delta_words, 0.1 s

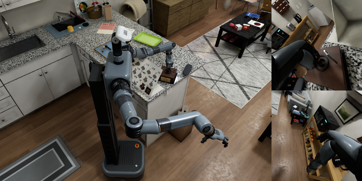R 427 1097 651, 0 100 0, 100 0 3, 96, tips 16 -13 122, 29 106 123, 6 107 124, -18 107 121. L 291 1373 1655, -1 100 -1, -16 1 99, 10, tips 17 -33 124, 25 -61 125, 6 -59 124, -14 -43 56. Base. Camera 1494, -2 71 70, 100 2 0

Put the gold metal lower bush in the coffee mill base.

R left 1 up 1 tipaway 0t500501500i500501500r500500500 L down 1 near 1 tipaway 0 close 10t501489497i499507498m500505498r500500500 B500500500
